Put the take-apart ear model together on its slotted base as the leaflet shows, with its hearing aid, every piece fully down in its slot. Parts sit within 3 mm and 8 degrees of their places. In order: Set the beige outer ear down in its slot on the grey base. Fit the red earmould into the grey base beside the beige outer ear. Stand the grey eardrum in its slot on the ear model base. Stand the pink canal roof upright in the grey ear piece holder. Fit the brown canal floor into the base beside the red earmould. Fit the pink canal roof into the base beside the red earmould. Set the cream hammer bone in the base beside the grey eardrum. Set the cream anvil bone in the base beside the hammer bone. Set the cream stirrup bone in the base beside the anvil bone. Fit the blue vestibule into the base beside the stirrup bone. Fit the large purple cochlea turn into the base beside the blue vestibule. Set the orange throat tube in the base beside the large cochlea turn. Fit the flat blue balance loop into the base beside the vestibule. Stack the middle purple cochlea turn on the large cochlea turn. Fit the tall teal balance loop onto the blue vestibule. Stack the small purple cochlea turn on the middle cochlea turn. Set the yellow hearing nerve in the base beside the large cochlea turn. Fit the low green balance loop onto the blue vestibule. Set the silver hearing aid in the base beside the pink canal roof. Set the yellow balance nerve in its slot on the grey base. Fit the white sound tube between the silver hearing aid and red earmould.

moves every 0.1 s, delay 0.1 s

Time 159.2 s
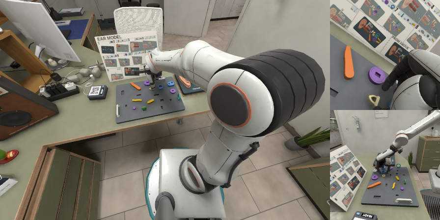C556 R478636393499600500478500598022t521536676i522597678m509561605r486557594l470556585e532531275

hold
R502499500
hold
hold
hold
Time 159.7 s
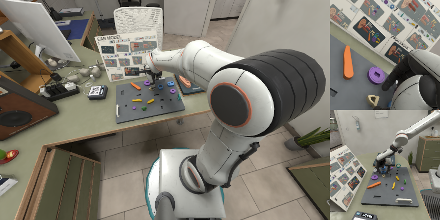C556 R479636393499600500478500598022t521536676i522597678m509561605r486557594l470556585e532531275

hold
R500501500t501504499i500496499m500501499r500500499l500500499
R500506499t500502500i499499500m500501501r500499500l500499500
R500511499500499499500t501502500i500498500m500500501l501500500
R500512499t501506499i501494499m500500498r500500497l501500498
R500509499500500500500t500500501i500499500m499500500r500501500l500501500
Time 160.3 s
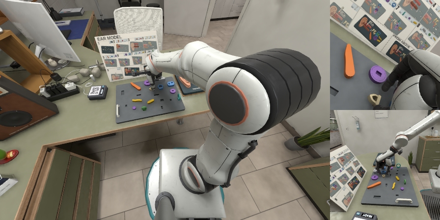C556 R478639393500600500477500597019t521539676i522596678m509562605r486557594l470555584e531531277

R501505499t499502501i499497501l500500501
R501503499t499501501i499499501r500500502
Rt500505500i500496500m500500501
Rt500506500i500494500
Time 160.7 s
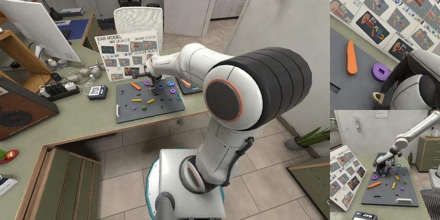C556 R478642393500600500477500597013t521542677i522592678m509562605r486557594l470555585e530531278

Rt500505500i500494500
Rt500501500i500498500
R501499500t501505498i501494498m500500499r500500499l500500499
Rt501511496i502489496m500500496r500500496l501500496
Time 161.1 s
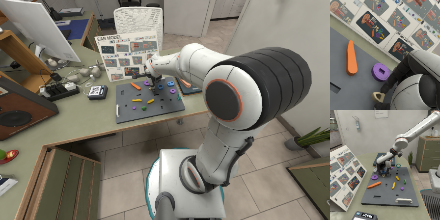C556 R478641393500600500477500597010t521545677i522589679m509562605r486557594l470555585e531531278

R501498499t501516495i502485495m500500495
R501494499i502487496m500500495r500500496l501501496
R501489499m500500495r500500496l501501496
R502481500t502515496i502487496m500500496r500500496
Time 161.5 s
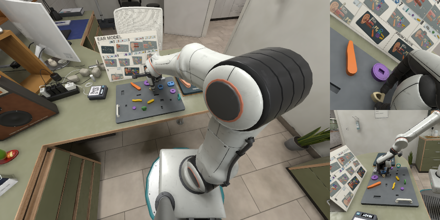C556 R478640393500600500477500597008t521546676i522588678m509562600r486557589l470556580e531531277

R505475501m500500496r500501496l500501497
R513470503m500500496r500501496l500501497
R523471505
R535474509m500500496r500501496l500501497
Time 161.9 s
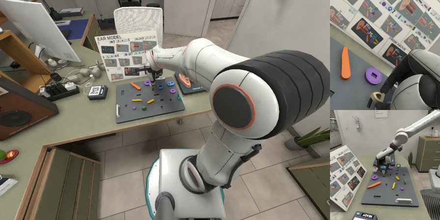C556 R483625391500600500478500597008t521546676i522588678m509562595r486557584l470557576e534525269

R544480512m500500496l500501497
R549487514
R550494514m500502498r499502498l500501498
R550498514
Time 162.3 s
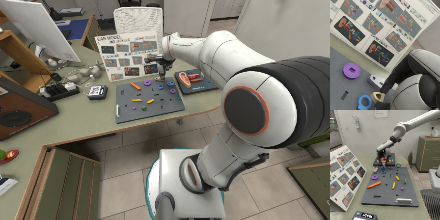C556 R504622400499600500477500597008t521546676i522588678m509563590r486559581l469559573e537530271

R550500514
R550500513m500500499r500502499
R551500513
R551499514
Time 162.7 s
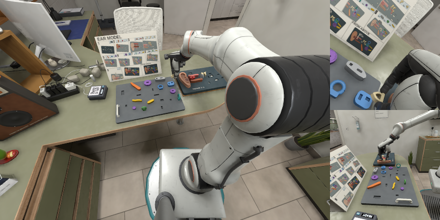C556 R525622406499600500477500597008t521546676i522588678m509564589r486561579l469559572e539530275

R550500514
R550499514
R549500513
R550500513
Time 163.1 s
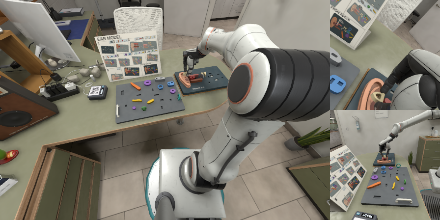C556 R547622412499600500477500597008t521546676i522588678m509564589r486561579l469559572e543532282

R550500513
R551499514
R550501514
R549506513501500500500
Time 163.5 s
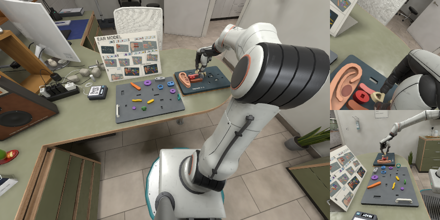C556 R566622418499600500477500597008t521546676i522588678m509564589r486561579l469559572e549535292

R546512512
R537517510
R527519507
R515516504
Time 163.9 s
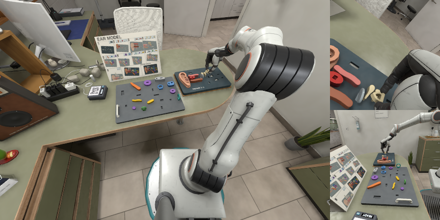C556 R584629423498600500476499597008t521546676i522588678m509564589r486561579l469559572e557541300

R506511501
R501505500
hold
hold
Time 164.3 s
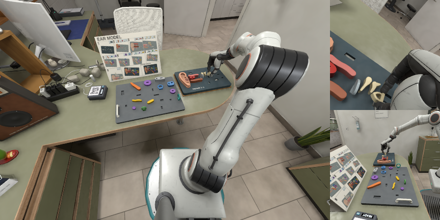C556 R587633424499600501477499597008t521546676i522588678m509564589r486561579l469559572e558542302

hold
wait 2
R499499498
hold
R499499499
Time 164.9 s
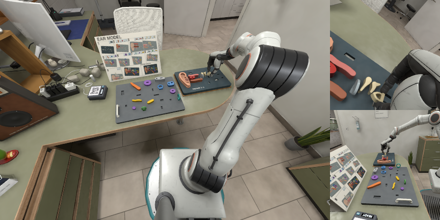C556 R587633423499600501477499597008t521546676i522588678m509564589r486561579l469559572e557541301

hold
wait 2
R500501499499501501500
R500503500
R500505500
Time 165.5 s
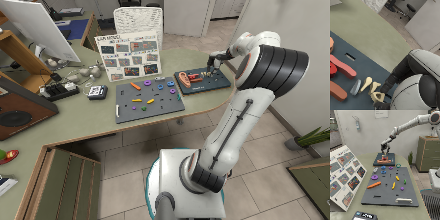C556 R587634424498600500478500597008t521546676i522588678m509564589r486561579l469559572e558542302

R500504500
R500504499
R500504499
R500504499
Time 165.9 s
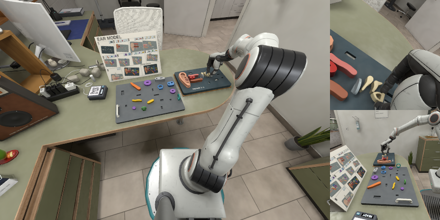C556 R587636424498600500478500597008t521546676i522588678m509564589r486561579l469559572e558542302

R500504499
R499505499
R499504499
R500502499
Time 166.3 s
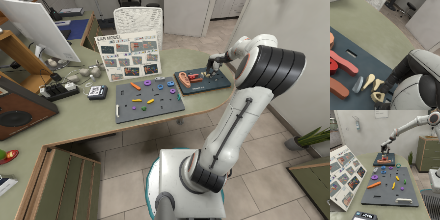C556 R587638424498600500478500597008t521546676i522588678m509564589r486561579l469559572e558543303

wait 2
R499500499t501507498i501493498
R499499499t500501500i500500501
Rt500499500i500501500
R500499499t500498500i500501500
Rt500498500i500502499
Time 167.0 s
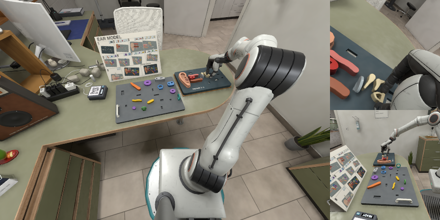C556 R587638424498600500478500597011t521544676i522590678m509564589r486561579l469559572e558543303

Rt500497500i500502500
Ri500503500
Rt500498500i499501500m500500503r500499502l500499502
R500495500t500498500i499501500m500498510r500497509l501497507
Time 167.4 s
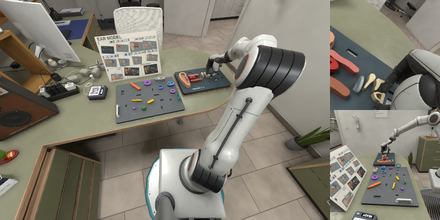C556 R587638424498600500478500597015t521541677i522592678m509564589r486561580l469559572e558543303

R500491499m500499507r500499507l501498505
R500486499t501493500i500506500m499499510r500499504l501498508
R500482499t501492500i500508500m499500507r500497505
R496483498m500500507r500497505l501499506
